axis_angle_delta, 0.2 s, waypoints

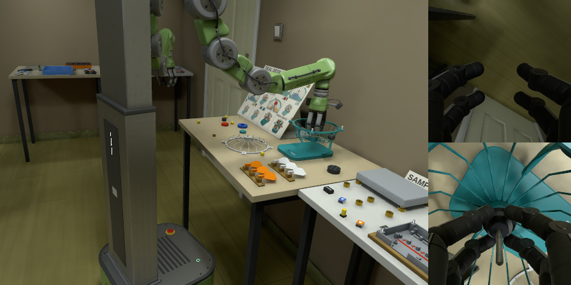R 568 -338 95, 0 0 -100, -93 -36 0, 9, tips 19 -13 146, 18 13 146, -18 12 146, -18 -13 146. L 346 521 155, 0 0 -100, -34 94 0, 35, tips 18 26 147, 18 -25 147, -18 -25 147, -18 25 147. Base. Camera -559 -1101 516, 58 74 -36, 80 -60 5

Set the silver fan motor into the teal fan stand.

right position: 0.0 0.0 0.8; gripper: 2.2; thumb: -0.1 -0.7 0.1; index: 0.0 0.7 0.1; middle: 0.0 0.8 0.1; ring: 0.0 -0.7 0.1
left position: 0.0 0.0 0.0; rotation: 0.93 -0.37 -0.03 0.1; gripper: 3.5; thumb: 0.0 0.0 0.0; index: 0.0 0.0 0.0; middle: 0.0 0.0 0.0; ring: 0.0 0.0 0.0
base: 0.0 0.0 0.0
